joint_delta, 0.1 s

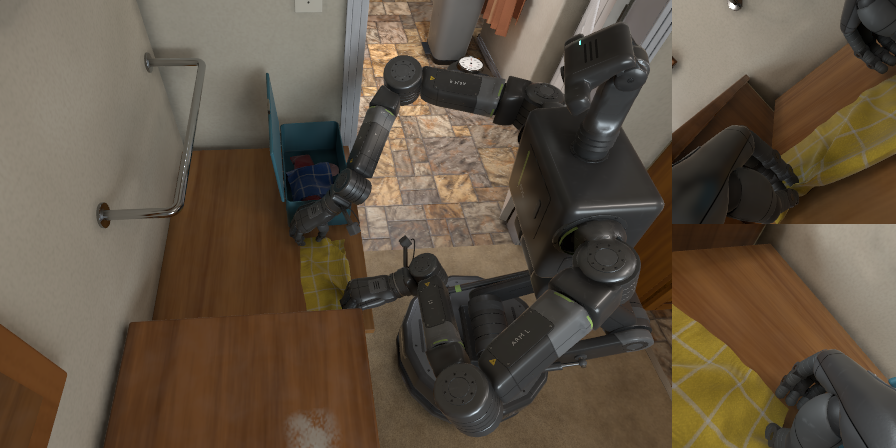R joints 98 22 -115 90 48 -54 75, 587 -60 33, 2 -8 -100, 97 22 0, 28, tips 15 25 124, 21 69 125, 4 68 125, -12 69 122, -28 71 110. L joints 74 39 -103 122 0 -90 105, 483 129 30, 37 5 -93, -92 -14 -37, 0, tips 15 -37 125, 22 -51 126, 3 -49 126, -13 -47 122, -28 -49 109. Torso joints 197. Base. Camera 544 628 1021, -2 -60 -80, -100 -1 3

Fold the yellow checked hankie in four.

R493501499498491503504501t500500500i500500500m500499500r500500500l500500500 Lt504470487i497515493m501509495r500499500l500499500 B500500500
